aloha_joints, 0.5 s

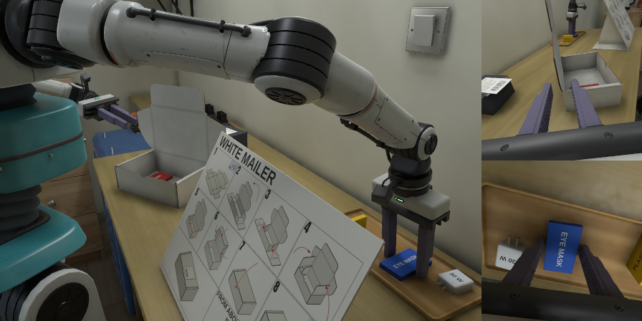R joints 66 76 -99 60 -79 51 -172, 403 -659 19, 13 -7 -99, 44 90 0, 62. L joints 54 49 -76 55 157 -79 68, 502 205 149, 0 -97 -26, -100 0 0, 32. Torso joints 403. Base. Camera -289 -738 494, 77 51 -38, 54 -84 -3
[0.951, 0.852, -1.334, 0.957, 2.740, -1.378, 1.181, 0.25, 1.148, 1.333, -1.735, 1.048, -1.376, 0.886, -3.008, 0.48, 0.403, 0.000, 0.000, 0.000]

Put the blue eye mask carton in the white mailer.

[0.951, 0.852, -1.334, 0.958, 2.740, -1.378, 1.181, 0.25, 1.148, 1.333, -1.735, 1.047, -1.376, 0.887, -3.009, 0.42, 0.403, 0.000, 0.000, 0.000]
